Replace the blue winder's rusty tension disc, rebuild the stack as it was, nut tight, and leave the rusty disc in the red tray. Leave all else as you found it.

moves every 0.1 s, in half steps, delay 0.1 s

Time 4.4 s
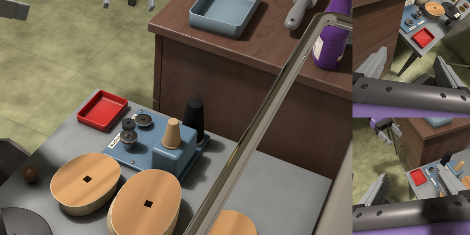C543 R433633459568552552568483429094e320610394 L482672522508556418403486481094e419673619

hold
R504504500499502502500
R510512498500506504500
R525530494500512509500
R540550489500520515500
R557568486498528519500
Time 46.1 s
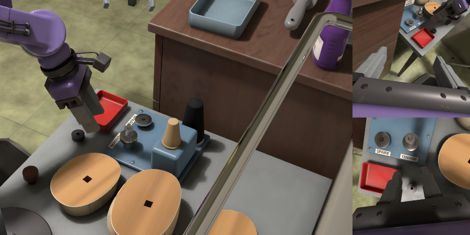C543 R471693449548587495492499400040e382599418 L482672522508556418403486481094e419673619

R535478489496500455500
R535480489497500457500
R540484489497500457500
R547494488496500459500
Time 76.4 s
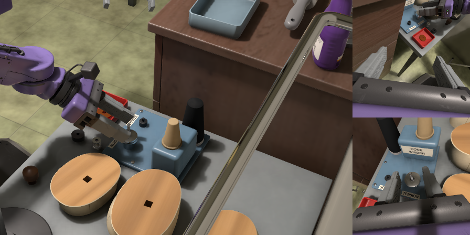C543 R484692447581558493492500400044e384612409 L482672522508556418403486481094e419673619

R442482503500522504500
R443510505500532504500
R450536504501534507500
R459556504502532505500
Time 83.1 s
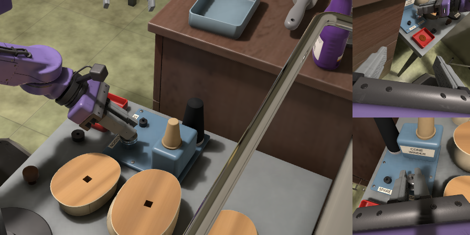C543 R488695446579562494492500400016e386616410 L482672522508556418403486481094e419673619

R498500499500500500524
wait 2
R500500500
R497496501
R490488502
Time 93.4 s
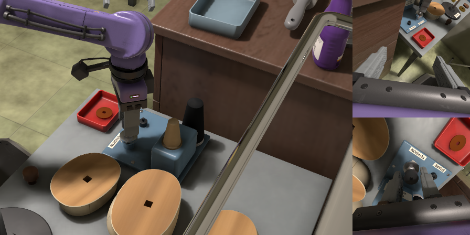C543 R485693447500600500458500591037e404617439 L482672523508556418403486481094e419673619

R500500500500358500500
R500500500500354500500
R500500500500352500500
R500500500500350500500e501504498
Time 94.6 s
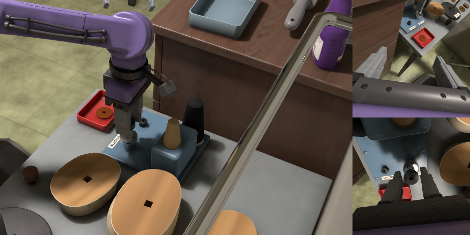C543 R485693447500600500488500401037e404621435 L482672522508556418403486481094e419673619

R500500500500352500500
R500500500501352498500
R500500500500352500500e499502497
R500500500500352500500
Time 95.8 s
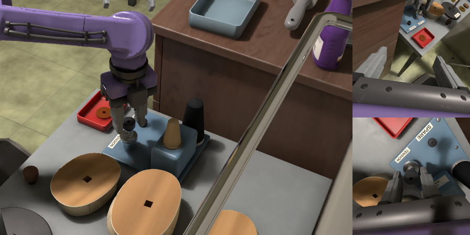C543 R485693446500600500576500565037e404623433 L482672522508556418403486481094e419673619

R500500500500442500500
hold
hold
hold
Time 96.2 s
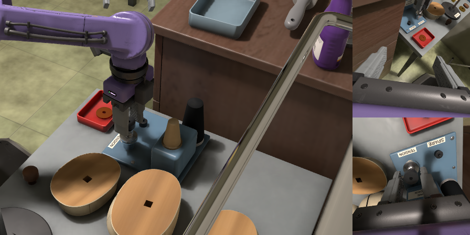C543 R485693446500600500557500582037e404623433 L482672522508556418403486481094e419673619

hold
R498500499500508500463
R498500499500522500500
R498500499500560500500
R500500500500600500500
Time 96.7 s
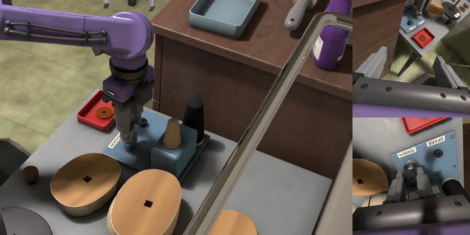C543 R485693446500600500566500575025e404623433 L482672522508556418403486481094e419673619

R500500500500630500500
R500500500500644500500
R500500500500648500500
R500500500500648500500e499492506
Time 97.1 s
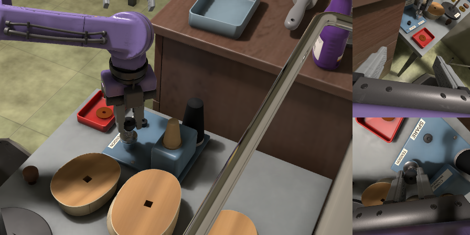C543 R485693446500600500600500509025e404623433 L482672522508556418403486481094e419673619

R500500500500648500500
R500500500500648500500
R500500500500648500500
R500500500500648500500
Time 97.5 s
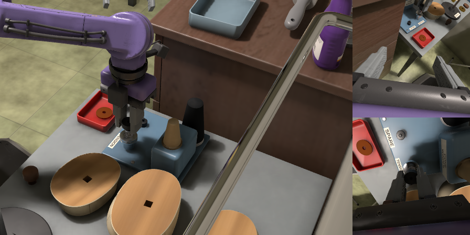C543 R485693446500600500574500433025e404622434 L482672522508556418403486481094e419673619

R500500500500648500500
R500500500500650500500
R500500500500650500500
R500500500500648500500e502490510
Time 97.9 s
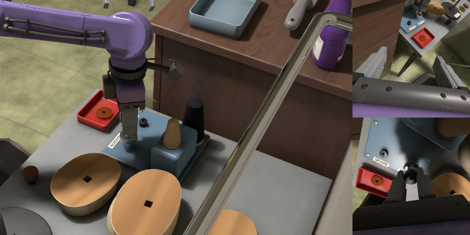C543 R485693446500600500499500400025e404621434 L482672522508556418403486481094e419673619

R500500500500648500500
R500500500500648500500
R500500500500648500500
R500500500500648500500
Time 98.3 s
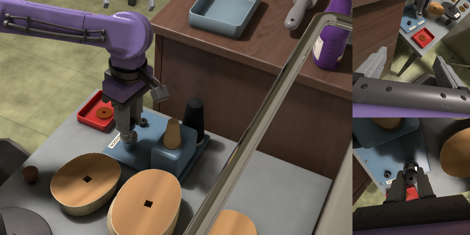C543 R485693446500600500425500433025e404620436 L482672523508556418403486481094e419673619

R500500500500648500500
R500500500500648500500
R500500500500648500500
R500500500500648500500e501492512
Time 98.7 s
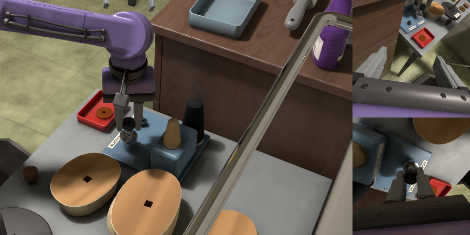C543 R485693447500600500401500511025e404619437 L482672522508556418403486481094e419673619

R500500500500650500500
R500500500500650500500
R500500500500648500500
R500500500500640500500
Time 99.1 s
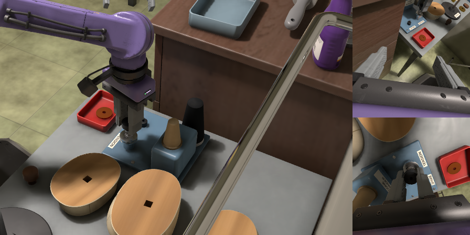C543 R485693446500600500442500581025e404618438 L482672522508556418403486481094e419673619

R500500500500602500500
hold
hold
hold
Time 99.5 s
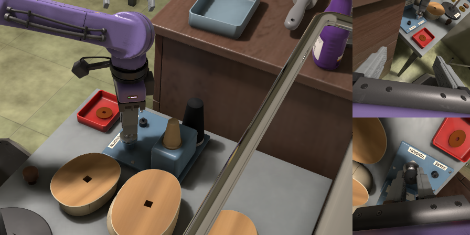C543 R485693446500600500482500598025e404618439 L482672522508556418403486481094e419673619

hold
R500500500500494500512
R500500500500480500500
R500500500500442500500
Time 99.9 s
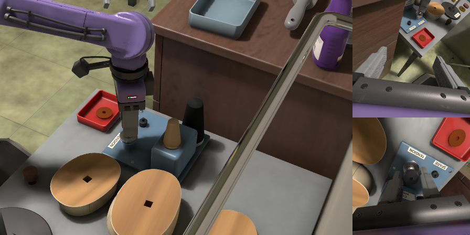C543 R485693447500600500479500598037e404618439 L482672522508556418403486481094e419673619

R498500499500400500500
R498500499500368500500e497502492
R498500499500356500500
R500500500500352500500
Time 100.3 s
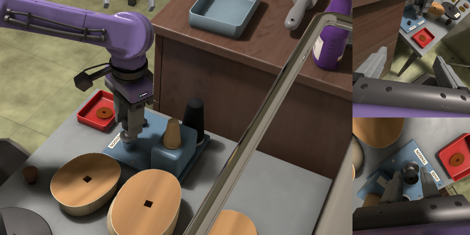C543 R485693446500600500419500559037e404618438 L482672522508556418403486481094e419673619

R500498500500352500500
R500500500500352500500
R500500500500352500500
R500500500500352500500
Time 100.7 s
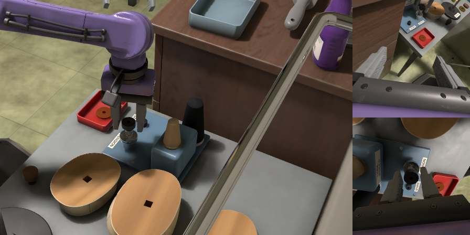C543 R485693447500600500400500490037e404620436 L482672522508556418403486481094e419673619

R500500500500352500500e501502498
R500498500500352500500
R500500500500352500500
R500500500500352500500
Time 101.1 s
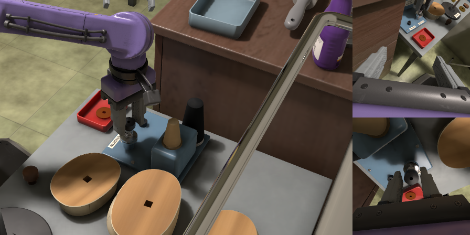C543 R485693447500600500449500414037e404620436 L482672522508556418403486481094e419673619

R501500498500352500500
R500500500500352500500
R500500500500352500500
R500500500500352500500
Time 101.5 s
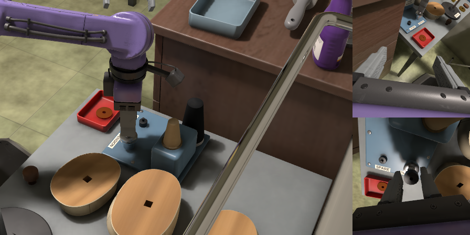C543 R485693446500600500520500402037e404621434 L482672522508556418403486481094e419673619

R500500500502352501500
R499500497500352500500
R500500500500352500500e500500500
R500500500500352500500
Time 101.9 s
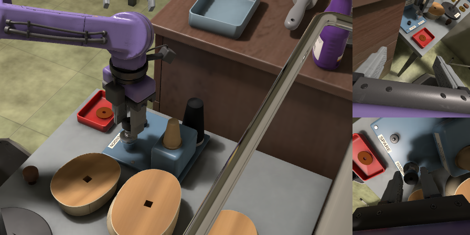C543 R485693446500600500586500449037e404622433 L482672522508556418403486481094e419673619

R500498500500352500500
R500500500500352500500
R498500499500352500500
R498500499500352500500
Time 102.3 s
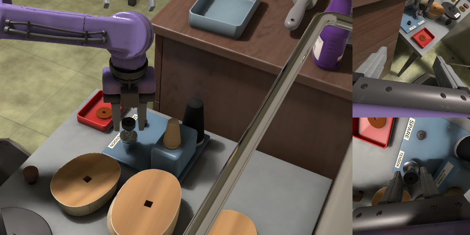C543 R485693446500600500596500529037e404623433 L482672522508556418403486481094e419673619

R500498500500360500500
R500500500500398500500
R500500500
R500500500500480500500
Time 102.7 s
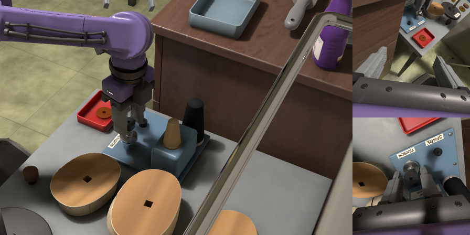C543 R485693446500600500558500581037e404623433 L482672522508556418403486481094e419673619

hold
hold
hold
R500500500500508500463
R498500499500520500500
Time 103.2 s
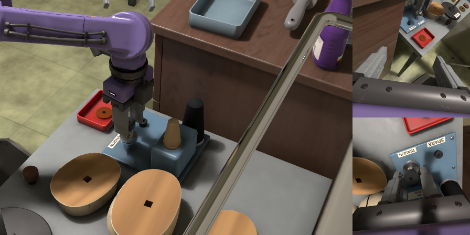C543 R485693447500600500558500582031e404623433 L482672522508556418403486481094e419673619

R498500499500560500500
R500500500500600500500e501492507
R500500500500632500500
R500500500500644500500
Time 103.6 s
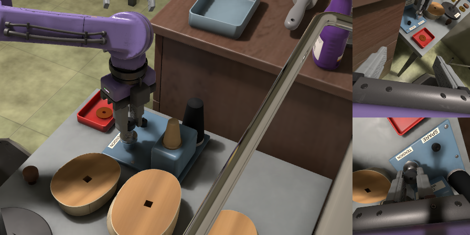C543 R485693446500600500587500548025e404623433 L482672522508556418403486481094e419673619

R500500500500648500500
R500500500500648500500
R500500500500648500500
R500500500500648500500
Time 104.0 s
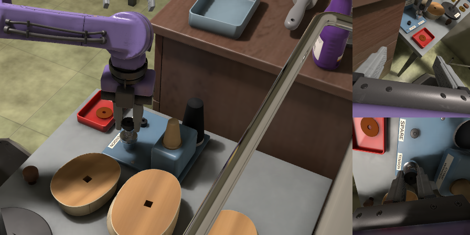C543 R485693446500600500591500458025e404622434 L482672522508556418403486481094e419673619

R500500500500648500500
R500500500500648500500
R500500500500648500500e501494507
R500500500500648500500
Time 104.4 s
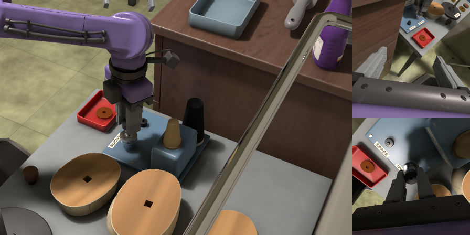C543 R485693446500600500540500408025e404622434 L482672522508556418403486481094e419673619

R500500500500648500500
R500500500500648500500
R500500500500648500500
R500500500500648500500
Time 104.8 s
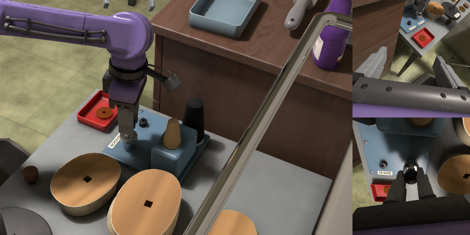C543 R485693446500600500450500414025e404621435 L482672522508556418403486481094e419673619

R500500500500648500500e500492509
R500500500500648500500
R500500500500648500500
R500500500500650500500
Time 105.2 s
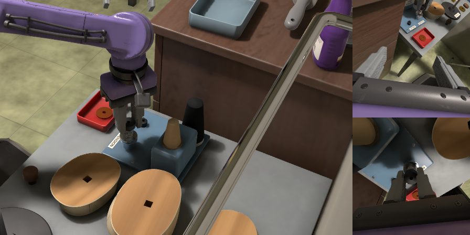C543 R485693447500600500402500479025e404620436 L482672522508556418403486481094e419673619

R500500500500650500500
R500500500500650500500
R500500500500648500500e501490512
R500500500500648500500
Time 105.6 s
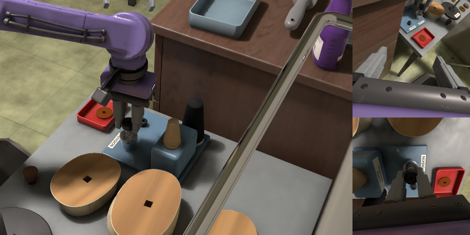C543 R485693446500600500419500559025e404619437 L482672522508556418403486481094e419673619

R500500500500648500500
R500500500500640500500
R500500500500602500500
hold
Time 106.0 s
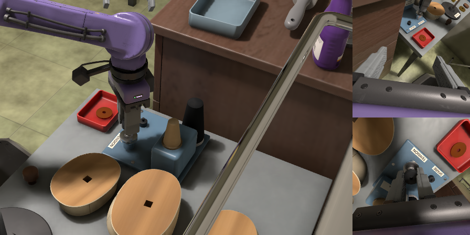C543 R485693446500600500474500597025e404618439 L482672522508556418403486481094e419673619

R500500500500520500500
hold
hold
hold
R500500500500494500512
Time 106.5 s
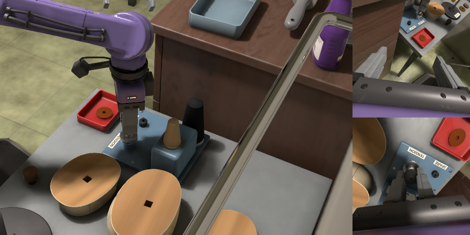C543 R485693446500600500483500599025e404618439 L482672522508556418403486481094e419673619

R500500500500482500500
R500500500500446500500
R498500499500408500500
R498500499500378500500
